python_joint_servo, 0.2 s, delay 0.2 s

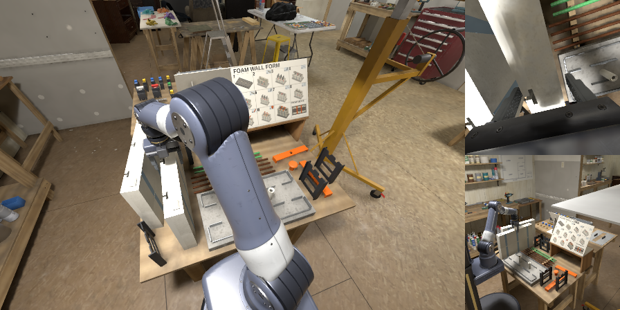R joints -22 38 72 0 70 24, 527 194 287, 0 0 -100, -4 -100 0, 82. Torso joints 475. Base. Head -20 47. Camera 16 126 821, 64 -24 -73, -35 -94 0
arm.servo_j([-0.391, 0.662, 1.262, 0.006, 1.219, 0.427])
arm.gripper.move(0.082)
torso.move(0.475)
base.move(0.000, 0.000, 0.000)
head.move(-0.355, 0.819)

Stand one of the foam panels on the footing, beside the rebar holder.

arm.servo_j([-0.390, 0.677, 1.272, 0.005, 1.196, 0.427])
arm.gripper.move(0.042)
